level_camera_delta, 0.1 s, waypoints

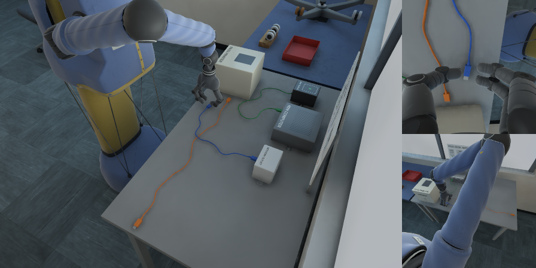R 22 943 1086, -2 100 1, -83 -2 55, 27, tips 0 -25 159, 15 24 160, -15 24 160. Base. Camera 976, -1 73 68, 100 1 0

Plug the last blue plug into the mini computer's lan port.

R500511500500500500501t500499499i500501500m500500499 B500500500
